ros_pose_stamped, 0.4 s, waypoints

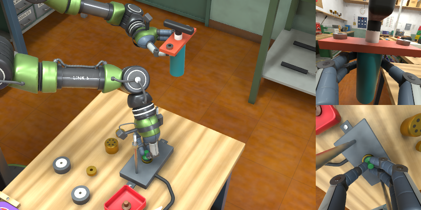R 599 -73 55, 0 0 -100, -66 75 0, 1, tips 0 -8 145, 12 11 146, -12 8 147. L 621 269 174, 95 -32 0, -32 -95 0, 40, tips 0 30 145, 12 -27 145, -12 -27 146. Base. Camera 778 -795 1003, -14 69 -71, 98 20 0
right_pose: {position: {x: 0.5988, y: -0.0728, z: 0.0546}, orientation: {x: 0.354, y: -0.935, z: 0.001, w: 0.002}}
right_gripper: {position: 0.0009}
right_thumb: {thumb_x: 0.0000, thumb_y: -0.0084, thumb_z: 0.1452}
right_index: {index_x: 0.0115, index_y: 0.0111, index_z: 0.1465}
right_middle: {middle_x: -0.0115, middle_y: 0.0080, middle_z: 0.1466}
left_pose: {position: {x: 0.6205, y: 0.2694, z: 0.1737}, orientation: {x: 0.697, y: -0.115, z: 0.698, w: 0.115}}
left_gripper: {position: 0.0405}
left_thumb: {thumb_x: 0.0000, thumb_y: 0.0302, thumb_z: 0.1447}
left_index: {index_x: 0.0115, index_y: -0.0273, index_z: 0.1455}
left_middle: {middle_x: -0.0115, middle_y: -0.0274, middle_z: 0.1455}
base: {forward: 0.0000, left: 0.0000, turn_left: 0.000}

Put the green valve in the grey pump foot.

right_pose: {position: {x: 0.6008, y: -0.0737, z: 0.0478}, orientation: {x: 0.354, y: -0.935, z: 0.001, w: 0.002}}
right_gripper: {position: 0.0000}
right_thumb: {thumb_x: 0.0000, thumb_y: -0.0044, thumb_z: 0.1435}
right_index: {index_x: 0.0115, index_y: 0.0062, index_z: 0.1450}
right_middle: {middle_x: -0.0115, middle_y: 0.0050, middle_z: 0.1452}
left_pose: {position: {x: 0.6204, y: 0.2691, z: 0.1749}, orientation: {x: 0.697, y: -0.115, z: 0.698, w: 0.114}}
left_gripper: {position: 0.0254}
left_thumb: {thumb_x: 0.0000, thumb_y: -0.0138, thumb_z: 0.1237}
left_index: {index_x: 0.0115, index_y: 0.0087, index_z: 0.1295}
left_middle: {middle_x: -0.0115, middle_y: 0.0098, middle_z: 0.1286}
base: {forward: 0.0000, left: -0.0002, turn_left: 0.000}
